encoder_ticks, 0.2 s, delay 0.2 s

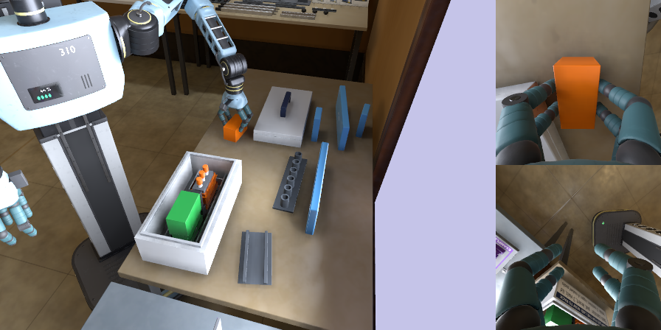R joints 84 63 -81 131 90 -95 -110, 362 -200 190, 0 0 -100, -100 6 0, 41, tips 19 -29 131, 19 29 131, -19 29 131, -19 -29 131. L joints 70 132 -110 132 -104 56 -152, 162 478 47, 0 0 -100, -89 -45 0, 42, tips 19 28 130, 19 -31 131, -19 -30 131, -19 28 131. Torso joints 709. Base. Camera 984 -86 735, -60 45 -66, 60 80 0
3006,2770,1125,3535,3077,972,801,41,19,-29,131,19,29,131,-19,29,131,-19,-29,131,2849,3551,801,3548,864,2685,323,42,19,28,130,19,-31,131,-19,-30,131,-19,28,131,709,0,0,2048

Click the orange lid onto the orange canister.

3005,2771,1124,3536,3075,974,801,41,19,-29,131,19,29,131,-19,29,131,-19,-29,131,2857,3630,938,3605,968,2798,291,27,19,-6,115,19,20,101,-19,20,101,-19,-20,102,710,0,0,2048
